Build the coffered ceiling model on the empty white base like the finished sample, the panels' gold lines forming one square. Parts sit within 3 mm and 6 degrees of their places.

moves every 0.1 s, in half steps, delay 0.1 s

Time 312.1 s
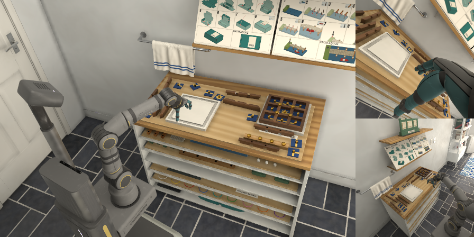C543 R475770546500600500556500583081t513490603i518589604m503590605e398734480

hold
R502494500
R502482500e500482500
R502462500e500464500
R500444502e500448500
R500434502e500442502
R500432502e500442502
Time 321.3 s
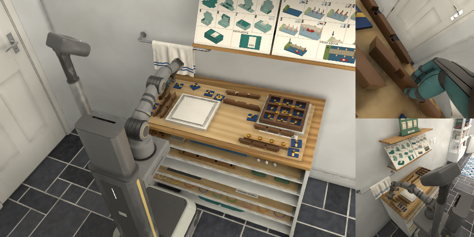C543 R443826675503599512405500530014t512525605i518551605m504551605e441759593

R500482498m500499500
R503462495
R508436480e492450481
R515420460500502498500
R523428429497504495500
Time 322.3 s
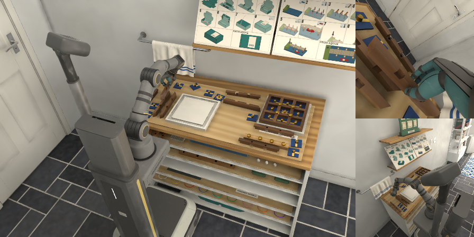C543 R449812656511599509407507535014t512526604i518551606m504552606e438736580

R540496372493510485500
R538500380493510485500
R531508403493508489500
R524514427
R515512458497502497500
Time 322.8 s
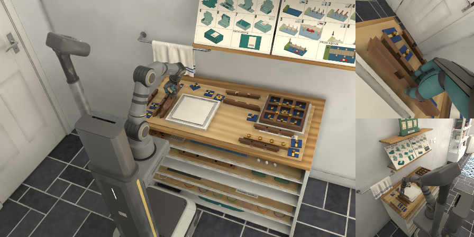C543 R457811632521598504410517541014t512526604i518551606m504552606e434724565

R508508480
hold
hold
hold
hold
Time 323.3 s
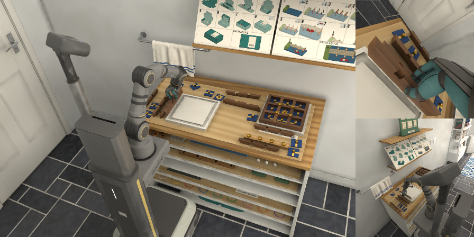C543 R458813627522597503411519541014t512526604i518551606m504552606e434723562

R504510499500502502500
R505520497502504502500
R507526496
R507526496
R508526498
R507526496
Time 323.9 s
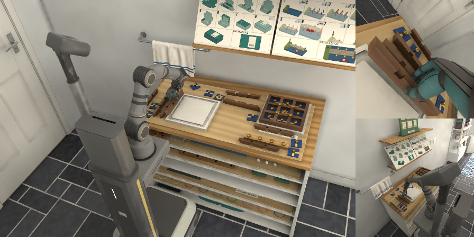C543 R459816626522598503412518543014t512526604i518551606m504552606e435723563

R506522499
R504516499
R502512500
R502510500
R500508500
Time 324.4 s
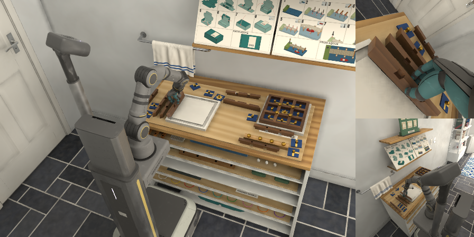C543 R460820626522598503412518543014t512526604i518551606m504552606e436725565

R498504500
R496502501
R498500500502500502500
R502502500507500511500
R508504498511500520500
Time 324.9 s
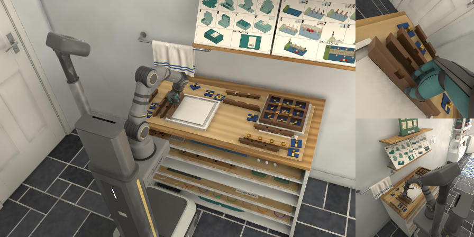C543 R460822626521598504411518543014t512526604i518551606m504552606e437725565

R512506497512500524500
R511506495511500522500
R509506496509500521500
R507504496508500519500
R506504499
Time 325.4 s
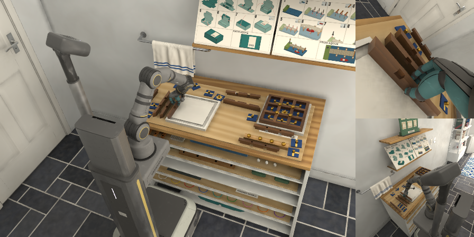C543 R461823626509599510410503544014t512526604i518551606m504552606e442727565

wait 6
R500502500
hold
hold
Rt501501500i500499500
R500500500t501500500i500499500m500499500
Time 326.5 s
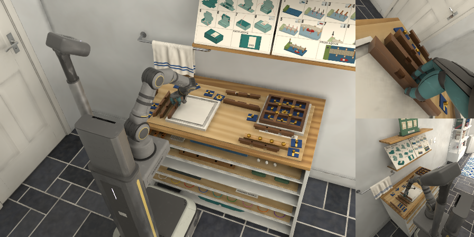C543 R461823626503599513410497544014t512526604i518551606m504552605e444728566

Rt500499500i500501500m500501500
Rt500498500i500502500m500502500
Rt500498500i500503500m500503500
R500496500t500497500i500503500m500504500
R500478500t500497500i500505500m500504500
R496460501
R474450512i500502500
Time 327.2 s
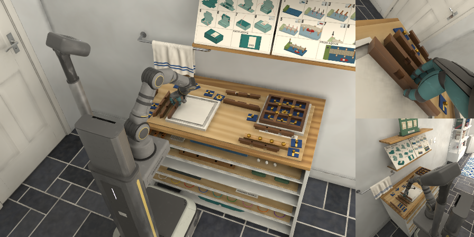C543 R461823626503599513410497544022t512522605i518556606m503557606e444728565

R444452525498500500500t500499500i500501500m500501500
R409466543496498501500t500498500i500501500m500501500
R385482553494498501500e453488509
R372494560
R364500562495500503500
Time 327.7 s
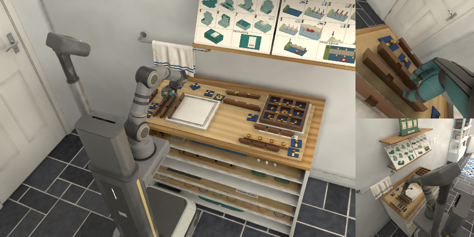C543 R447815632503599510410498543027t512520605i518559606m503559606e437725564

R363500564
R363500564495500503500
R363502564
R362502562496500501500
R362502562496500501500
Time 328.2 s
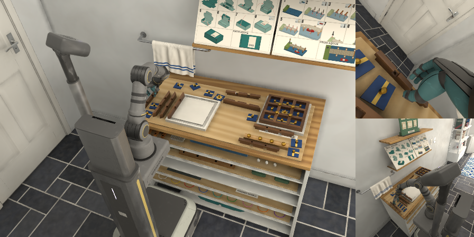C543 R421815644502600507410499543027t512519605i518559606m503559606e430725569

R365500564496500501500
R365500564495498503500
R363500564
R362502562497500503500
R362502562496500501500
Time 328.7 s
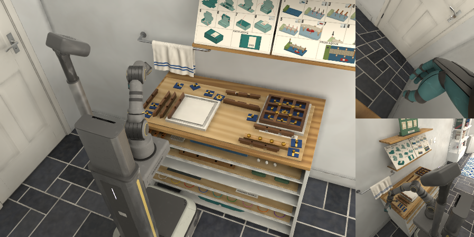C543 R397816656501600503410499543027t512519605i518559606m503559606e423730578

R368502561496500501500e434554552
R376504557496500501500
R400510546
R426516534498500502500
R457516520
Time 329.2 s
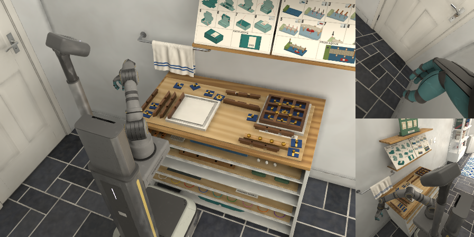C543 R370817668501600500410501543027t512519605i518559606m503559606e411740588

hold
hold
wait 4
R502498500
R504496499
hold
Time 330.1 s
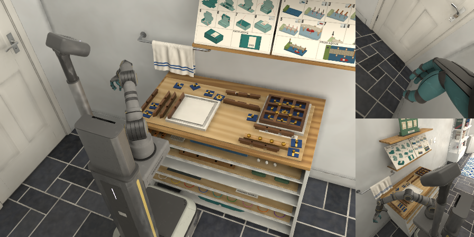C543 R366819670500600500410500543027t512519605i518559606m503559606e408744590

hold
hold
hold
B500497500
B500490500
B500478500
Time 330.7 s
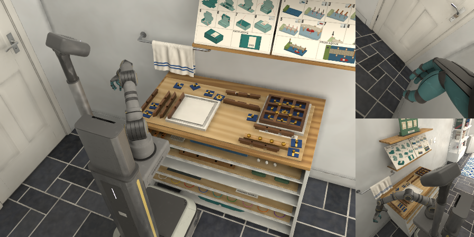C543 R366819670500600500410500543027t512519605i518559606m503559606e409744590

R504496499 B500466500
B500454500
B500445500
B500438500
B500433499
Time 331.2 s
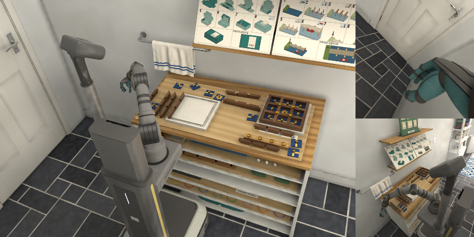C543 R386818661500600500410500543027t512519605i518559606m503559606e425744582

B500430499
B500429500
B500431500
B500435500
B500440500
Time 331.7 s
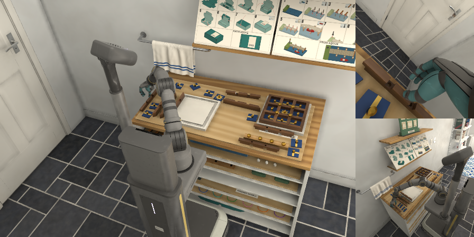C543 R418818646500600500410500543027t512519605i518559606m503559606e457744567

B500448500
B500457500
B500468500
B500480500
hold
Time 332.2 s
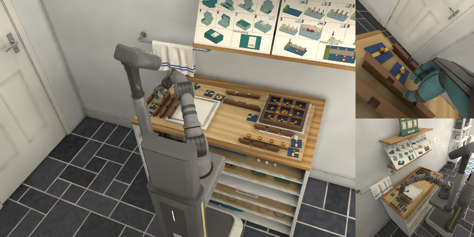C543 R438818636499600500410499543027t512519605i518559606m503559606e479744556

hold
hold
hold
hold
R500512500
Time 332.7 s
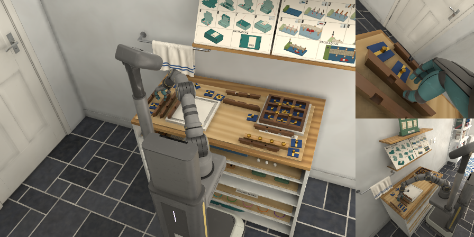C543 R439818635500600500410500543027t512519605i518559606m503559606e481744556

R498528500t500504500i500496500m500496500
R498540500t500506500i500493500m500494500
R500542500m500494500
R502530500t500505500i500493500m500494500
R502518500t500505500i500493500m500494500
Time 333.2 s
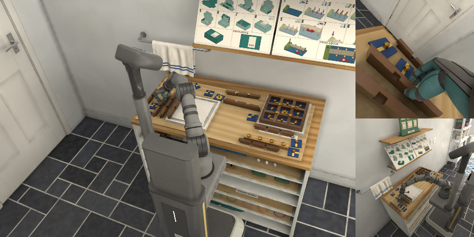C543 R438824636500600500410500543016t512524605i518552606m503553606e481746557

Rt501500500i500496500m500494500
Rt501503499i499497499m500499499
hold
hold
Rt500504499i500498499
hold
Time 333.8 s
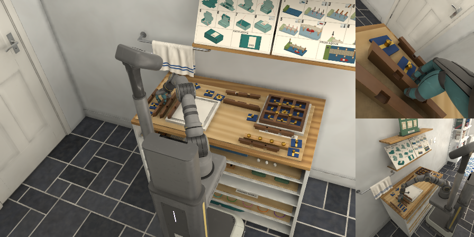C543 R438826636500600500410500543013t513524605i517550606m503551605e481748558

R502496500
R504478499
R508456500
R527430502500502500500
R544418502500508500500
R550430503498520500500
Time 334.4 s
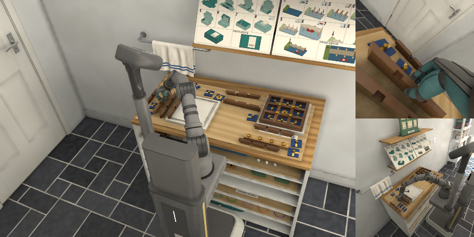C543 R440819636500600500410500543013t512525605i518550606m503551605e481745556

R546454502496534501500
R544474504494546501500
R546484506492552502500
R553488506492554502500
R561492507494554501500
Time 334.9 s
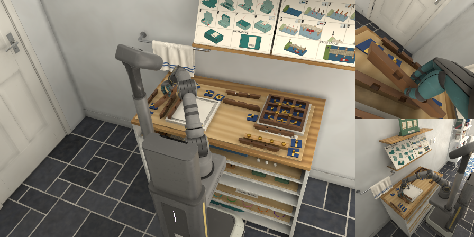C543 R449811637499600497423501564013t512525605i518550606m503551605e483738551

R567492507494552499500
R571494506494552499500
R573494506494552499500
R573494506492554500500
R571492506493554497500
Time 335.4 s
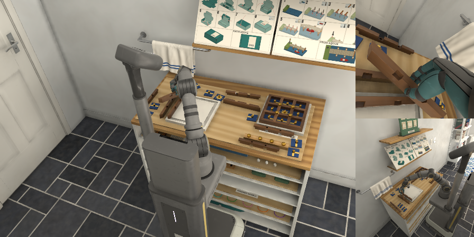C543 R460811638497600493447504585013t512525605i518550606m503551605e483734547

R571494506491552498500
R572494508493552497500
R574494508491552498500
R574494508491554496500
R573492506491554496500e474508504
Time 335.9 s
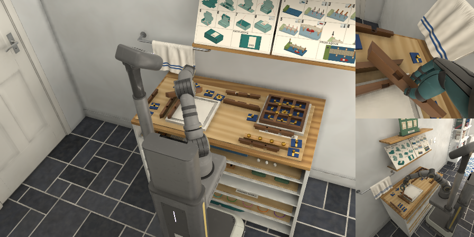C543 R476810639495599489484510598013t512525605i518550606m503551605e481733546

R569492507493552495500e473512506
R565494506493552495500
R557496505490552494500
R550498505490552494500
R546500504490548494500
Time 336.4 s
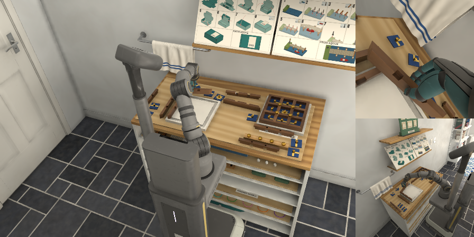C543 R488809640493599485520516597013t512525605i518550606m503551605e476735547

R548504505492542494500
R546516504495528497500
R544528504498516498500
R533526503
hold
